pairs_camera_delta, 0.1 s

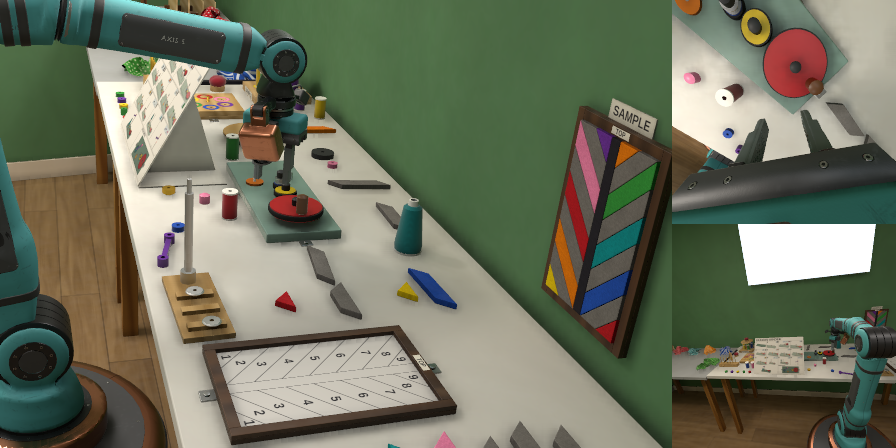R -120 -93 1563, -9 90 42, 95 20 -23, 46. Base. Camera 690, 8 -91 -41

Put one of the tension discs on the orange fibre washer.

position x=+0 y=+41 z=-77 rotation rx=-0.5 ry=-1.1 rz=-0.7 | base forward=+0 left=+0 turn_left=+0.0
